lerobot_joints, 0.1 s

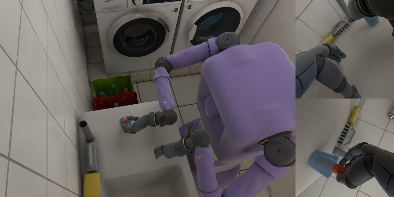R joints 77 10 -83 98 -6 -95 9, 610 -48 80, 62 -69 -37, 74 67 0, 15, tips 17 25 105, 26 55 106, 7 55 106. L joints 58 28 -49 134 30 -116 64, 460 129 73, -1 -1 -100, -100 0 1, 83, tips 17 11 104, 26 -92 107, 7 -92 107. Torso joints 246. Camera 658 361 1020, -16 -47 -87, -98 21 6
{"right_j1.pos": 77.2, "right_j2.pos": 10.3, "right_j3.pos": -82.8, "right_j4.pos": 98.2, "right_j5.pos": -5.6, "right_j6.pos": -95.5, "right_j7.pos": 9.2, "right_grip.pos": 18, "right_thumb_x.pos": 17.1, "right_thumb_y.pos": 24.6, "right_thumb_z.pos": 104.9, "right_index_x.pos": 26.3, "right_index_y.pos": 55.4, "right_index_z.pos": 106.2, "right_middle_x.pos": 7.2, "right_middle_y.pos": 55.4, "right_middle_z.pos": 106.3, "left_j1.pos": 58.2, "left_j2.pos": 27.7, "left_j3.pos": -48.7, "left_j4.pos": 133.8, "left_j5.pos": 29.6, "left_j6.pos": -116.2, "left_j7.pos": 63.9, "left_grip.pos": 100, "left_thumb_x.pos": 16.8, "left_thumb_y.pos": 10.8, "left_thumb_z.pos": 104.2, "left_index_x.pos": 26.3, "left_index_y.pos": -91.8, "left_index_z.pos": 106.6, "left_middle_x.pos": 7.2, "left_middle_y.pos": -91.8, "left_middle_z.pos": 106.6, "t1.pos": 245.9}

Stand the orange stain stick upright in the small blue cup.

{"right_j1.pos": 77.0, "right_j2.pos": 10.4, "right_j3.pos": -82.9, "right_j4.pos": 98.1, "right_j5.pos": -5.7, "right_j6.pos": -95.3, "right_j7.pos": 9.3, "right_grip.pos": 8, "right_thumb_x.pos": 18.1, "right_thumb_y.pos": 27.6, "right_thumb_z.pos": 104.5, "right_index_x.pos": 26.3, "right_index_y.pos": 53.9, "right_index_z.pos": 105.7, "right_middle_x.pos": 7.2, "right_middle_y.pos": 54.9, "right_middle_z.pos": 106.3, "left_j1.pos": 58.1, "left_j2.pos": 27.7, "left_j3.pos": -48.7, "left_j4.pos": 133.8, "left_j5.pos": 29.6, "left_j6.pos": -116.1, "left_j7.pos": 63.9, "left_grip.pos": 100, "left_thumb_x.pos": 16.8, "left_thumb_y.pos": 10.8, "left_thumb_z.pos": 104.2, "left_index_x.pos": 26.3, "left_index_y.pos": -91.8, "left_index_z.pos": 106.6, "left_middle_x.pos": 7.2, "left_middle_y.pos": -91.8, "left_middle_z.pos": 106.6, "t1.pos": 245.9}
